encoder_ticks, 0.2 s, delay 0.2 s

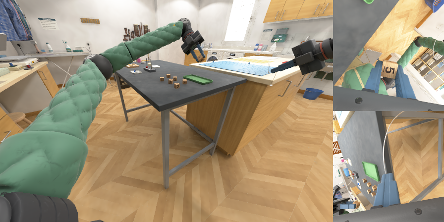R joints 71 43 -32 105 -96 84 -95, 818 -212 1000, 49 62 -61, -29 -54 -79, 0. L joints 107 36 -83 75 -32 98 47, 805 122 1040, -43 -61 -67, 5 -75 66, 24. Torso joints 327. Camera 144 34 1108, 78 34 -52, 39 -92 0
2860,2535,1684,3243,961,3003,962,0,3265,2461,1101,2904,1679,3162,2579,24,327

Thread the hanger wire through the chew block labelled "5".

2938,2412,1658,3083,1046,3047,793,0,3271,2473,1093,2871,1754,3131,2732,0,327
